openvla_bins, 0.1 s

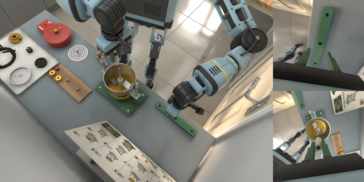R -77 -128 711, -3 43 90, -71 63 -32, 21. L 172 98 881, -2 42 91, -66 67 -33, 53. Base. Camera 884, 3 -43 -90

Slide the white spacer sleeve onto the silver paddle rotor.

128 129 131 128 128 128 1 128 128 128 128 128 128 123 128 128 128
